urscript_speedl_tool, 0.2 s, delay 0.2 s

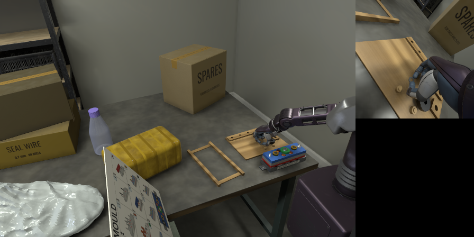R 337 735 941, 0 100 0, -63 0 77, 4, tips 15 25 91, 16 47 92, 5 37 58, -9 34 52, -18 33 47. Base. Camera 741, -4 52 85, 100 7 0

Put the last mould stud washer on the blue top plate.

speedl(in_tool([0.001, -0.002, -0.045, 0.00, 0.00, 0.00]), a=5)
rq_move(255)
set_thumb([0.000, 0.000, 0.000])
set_index([0.000, 0.000, 0.000])
set_middle([0.000, 0.000, 0.000])
set_ring([0.000, 0.000, 0.000])
set_little([0.000, 0.000, 0.000])
set_base([0.000, 0.000, 0.00])
